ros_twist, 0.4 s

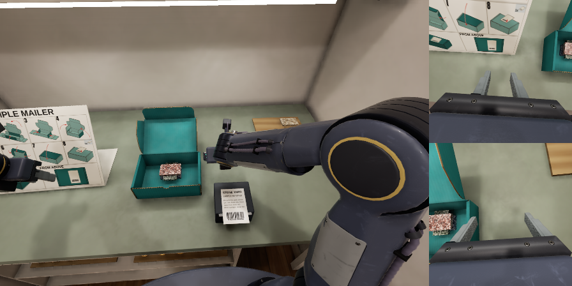R 492 -62 970, 57 0 -82, 0 -100 0, 99. L 380 447 1058, 41 0 -91, -1 -100 0, 40. Base. Head -4 46. Camera 52 -4 1505, 69 -5 -72, -7 -100 0

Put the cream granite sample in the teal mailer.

right_twist: {linear: {x: 0.157, y: -0.236, z: -0.025}, angular: {x: 0.00, y: 0.00, z: 0.00}}
right_gripper: {position: 0.099}
left_twist: {linear: {x: 0.000, y: 0.000, z: 0.000}, angular: {x: 0.00, y: 0.00, z: 0.00}}
left_gripper: {position: 0.040}
cmd_vel: {linear: {x: 0.000, y: 0.000}, angular: {z: 0.000}}
head: {pan: 0.00, tilt: 0.00}
